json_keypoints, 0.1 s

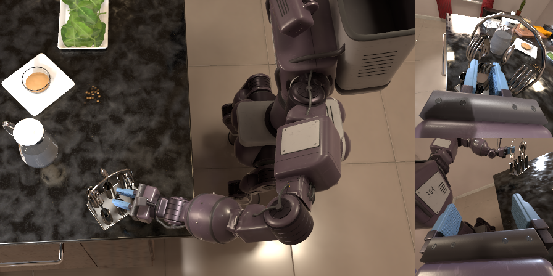R 448 -244 1160, -3 100 -7, 98 1 -21, 94. L 662 440 1050, 93 -32 -16, -32 -95 5, 23. Camera 528 898 2514, -8 -40 -91, -100 6 6
{"right": {"points": [451.0, -363.9, 1168.1, 392.0, -244.9, 1171.6, 503.5, -243.5, 1147.9]}, "left": {"points": [549.9, 479.0, 1069.3, 654.9, 419.7, 1051.4, 668.8, 460.6, 1049.4]}}

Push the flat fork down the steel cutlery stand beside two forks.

{"left": {"points": [550.0, 479.0, 1069.4, 652.3, 411.7, 1051.8, 671.6, 468.7, 1048.9]}}
